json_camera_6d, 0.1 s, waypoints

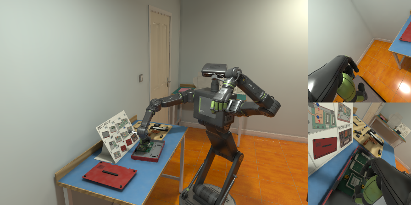R -89 360 1731, -4 94 34, 23 -32 92, 18, tips 17 23 107, 17 70 108, 7 43 74, -10 39 64, -22 40 58. L 327 58 1103, 2 96 29, 73 -21 65, 18, tips 17 -23 106, 17 -70 108, 6 -43 74, -10 -40 66, -22 -39 60. Base. Camera 877, 0 -96 -29
{"right": {"position": [-0.089, 0.360, 1.731], "rotation": [-0.973, -0.115, 0.198, 0.225, -0.318, 0.921], "gripper": 0.018, "thumb": [0.017, 0.023, 0.107], "index": [0.017, 0.070, 0.108], "middle": [0.007, 0.043, 0.074], "ring": [-0.010, 0.039, 0.064], "little": [-0.022, 0.040, 0.058]}, "left": {"position": [0.327, 0.058, 1.103], "rotation": [-0.685, -0.199, 0.701, 0.729, -0.207, 0.653], "gripper": 0.018, "thumb": [0.017, -0.023, 0.106], "index": [0.017, -0.070, 0.108], "middle": [0.006, -0.043, 0.074], "ring": [-0.010, -0.040, 0.066], "little": [-0.022, -0.039, 0.060]}, "base": [0.000, 0.000, 0.000]}

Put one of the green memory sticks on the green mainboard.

{"right": {"position": [-0.089, 0.341, 1.725], "rotation": [-0.973, -0.114, 0.200, 0.226, -0.318, 0.921], "gripper": 0.019, "thumb": [0.017, 0.023, 0.107], "index": [0.017, 0.070, 0.108], "middle": [0.007, 0.044, 0.073], "ring": [-0.010, 0.039, 0.065], "little": [-0.022, 0.040, 0.059]}, "left": {"position": [0.327, 0.058, 1.103], "rotation": [-0.685, -0.198, 0.701, 0.729, -0.207, 0.653], "gripper": 0.019, "thumb": [0.017, -0.023, 0.107], "index": [0.017, -0.070, 0.108], "middle": [0.006, -0.043, 0.074], "ring": [-0.010, -0.040, 0.066], "little": [-0.021, -0.039, 0.059]}, "base": [0.000, 0.000, 0.000]}
